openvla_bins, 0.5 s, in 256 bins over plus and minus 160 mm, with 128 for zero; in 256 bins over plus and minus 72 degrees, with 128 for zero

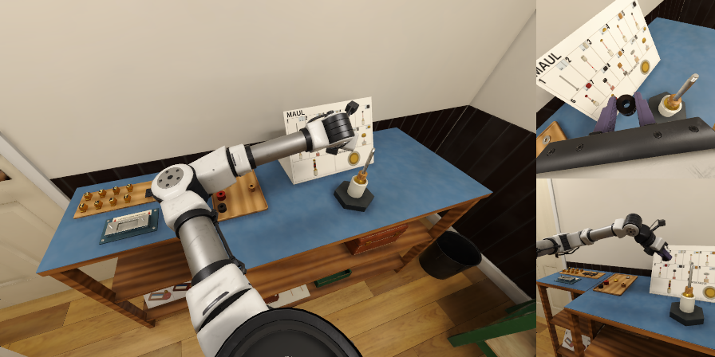R 221 -118 677, 30 -4 95, 92 27 -28, 30. Base. Head 13 44. Camera 633, 0 -72 -69

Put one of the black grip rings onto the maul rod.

201 122 101 128 135 136 0 128 128 128 128 128
